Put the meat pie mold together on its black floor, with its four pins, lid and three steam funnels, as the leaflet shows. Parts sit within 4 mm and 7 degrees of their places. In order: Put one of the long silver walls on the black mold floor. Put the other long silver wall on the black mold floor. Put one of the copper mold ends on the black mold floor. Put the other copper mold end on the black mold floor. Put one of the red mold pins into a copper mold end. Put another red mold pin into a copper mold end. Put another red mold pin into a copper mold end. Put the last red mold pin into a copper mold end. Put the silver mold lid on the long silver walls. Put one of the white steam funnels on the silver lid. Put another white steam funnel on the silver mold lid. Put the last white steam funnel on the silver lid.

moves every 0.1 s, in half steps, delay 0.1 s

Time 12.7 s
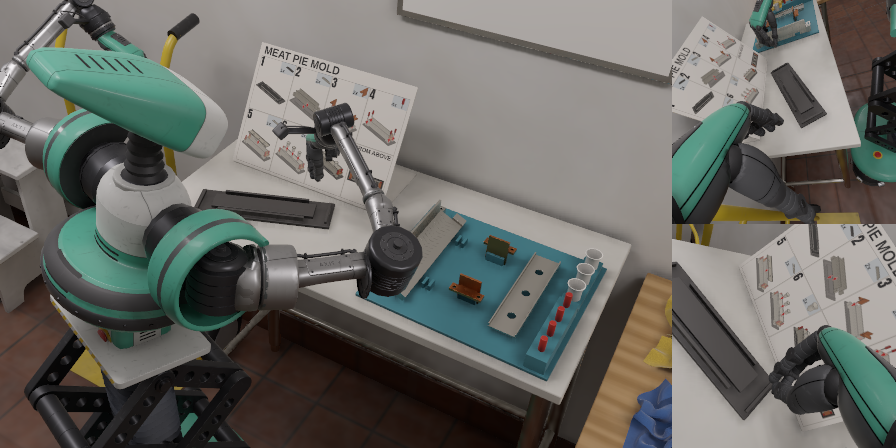C539 R490741595501600499481501598000t515541624i524550625m506549625r490541560l479541554e523716496 L383717637494597476403500522096t515512623i521394624m504394625r487393622l472396602e320708597

hold
R521500488500492500500t500501499i499500500m500501500r500500501l500499501
R546500476500482500500t500496500i501505501m500506501r500500502l500500502
R571500462500472502500t500491501i501511501m500512501l500500503
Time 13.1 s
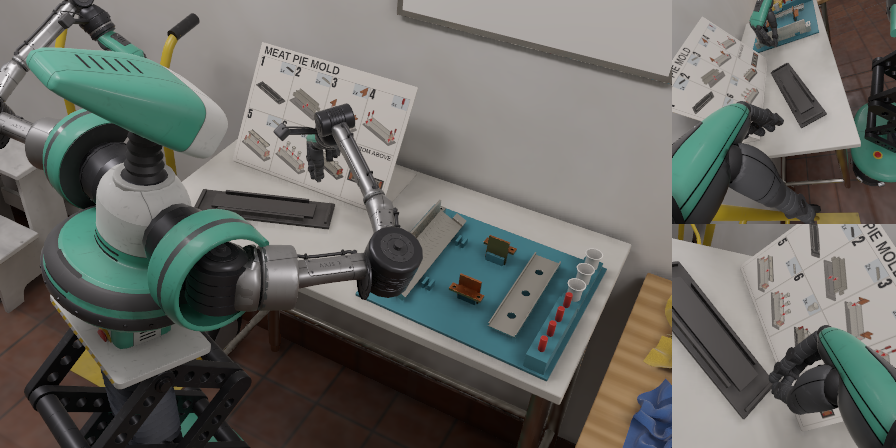C539 R491741595501600499479501598000t515541624i524550625m506550625r490542560l479540555e523716495 L383717637494597476403500522096t515512623i521394624m504394625r487393622l472396602e320708597

R586498452500464502500t500489501i500515501m500513500r500500502l500500503
R592498450500462500500i499510500m500509500r500500502
R594500450500460500500t500496500
R594500450500460502500r500500502l500499501
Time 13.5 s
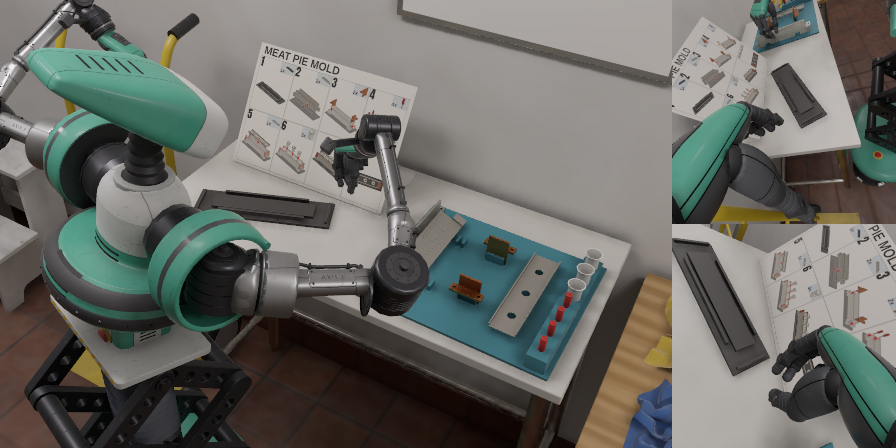C539 R509741585501600500456501590018t515530624i524564626m506563625r490541563l478540558e525719486 L383717637494597476403500522096t515512623i521394624m504394625r487393622l472396602e320708597

R594500450500462502500
R594498450500462500500r500499501e502484504
R592498452500460498500r500499501l501500501e501478514
R588500454498462498500e498478524
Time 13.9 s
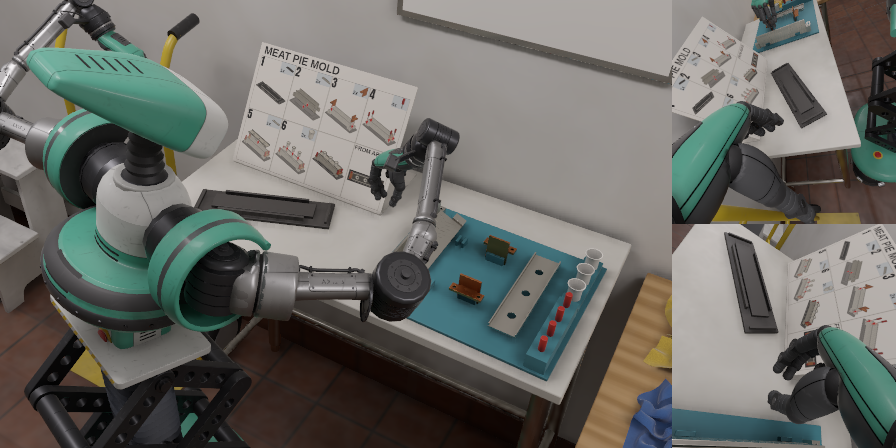C539 R530742574500600500432500574020t515529624i523564626m506564625r490541565l478539559e525718483 L383717637494597476403500522096t515512623i521394624m504394625r487393622l472396602e320708597

R579506459498466500500
R552516471498478500500
R523524488498490498500
R508518495
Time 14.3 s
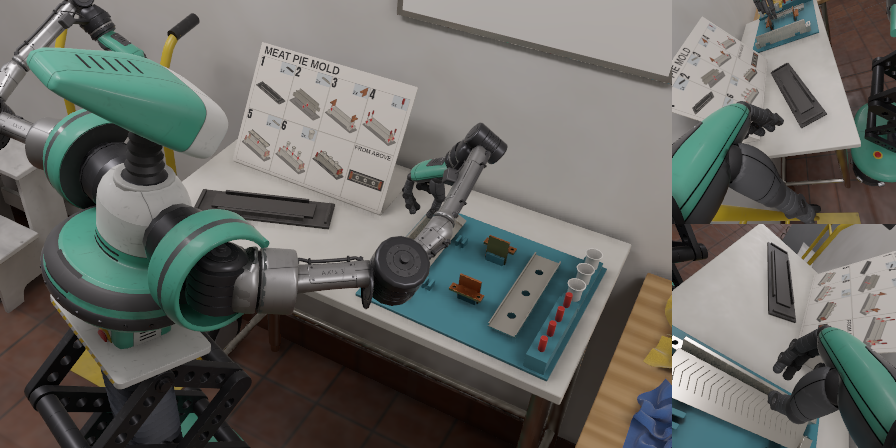C539 R546743566499600500417499556020t515529624i523564626m506564625r490540566l479539560e525715489 L383717637494597476403500522096t515512623i521394624m504394625r487393622l472396602e320708597

hold
R500500500
hold
R496504502
